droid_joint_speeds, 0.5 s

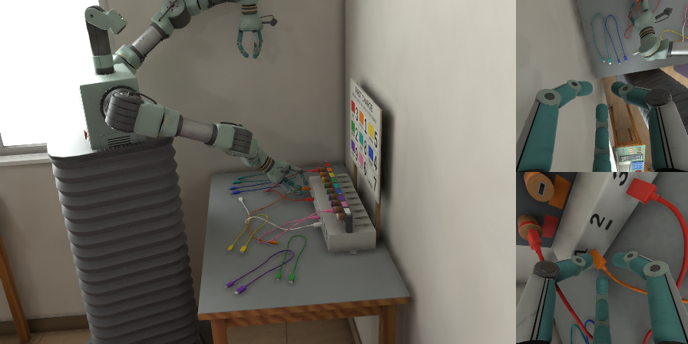R joints 67 4 -110 62 45 -82 -46, 671 -62 40, 72 -25 -64, -60 22 -77, 31, tips 0 -22 147, 21 12 147, -21 12 147. L joints 129 11 -132 44 -84 122 -110, 600 178 528, 0 0 -100, 0 -100 0, 30, tips 0 23 147, 20 -11 147, -20 -11 147. Torso joints 444. Camera -118 -1737 902, 32 86 -39, 93 -37 -7

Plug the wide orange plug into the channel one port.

[0.09, 0.11, 0.09, 0.45, 0.17, -0.43, 0.19, 0.78, 0.000, 0.000, 0.000, -0.002, -0.002, -0.001, 0.005, -0.002, -0.002, 0.00, 0.00, 0.00, 0.01, 0.00, 0.00, 0.00, 0.79, 0.000, 0.000, 0.000, 0.000, 0.000, 0.000, 0.000, 0.000, 0.000, 0.000]
